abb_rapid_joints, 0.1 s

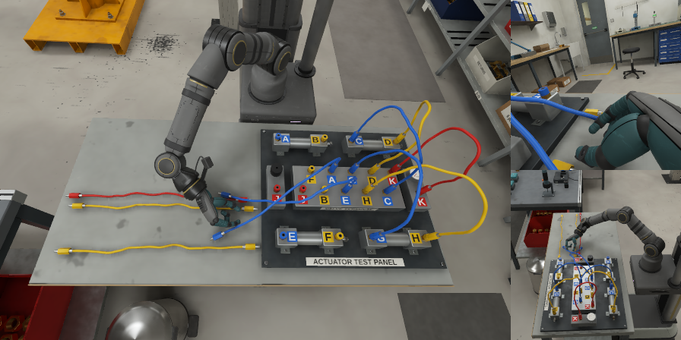R joints 39 50 10 76 65 65 -49, 581 -92 854, -2 84 -54, 100 3 0, 11, tips 13 22 105, 13 56 105, 5 36 62. Torso joints 429. Base. Camera 755 -71 1482, -45 4 -89, -1 100 5
MoveAbsJ [38.6,49.5,10.3,76.0,65.5,64.9,-49.4], vmax, fine, tool0;
g_MoveTo 11.2;
Set_thumb [13.1,22.2,104.7];
Set_index [13.1,56.1,105.1];
Set_middle [5.3,35.9,61.6];
Set_torso [429.2];
Set_base [0.0,0.0,0.0];

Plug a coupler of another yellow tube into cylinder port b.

MoveAbsJ [38.9,49.9,10.1,74.9,65.1,65.7,-48.9], vmax, fine, tool0;
g_MoveTo 12.0;
Set_thumb [13.0,21.8,104.7];
Set_index [13.1,56.6,105.4];
Set_middle [5.3,36.8,62.3];
Set_base [0.0,0.2,0.0];
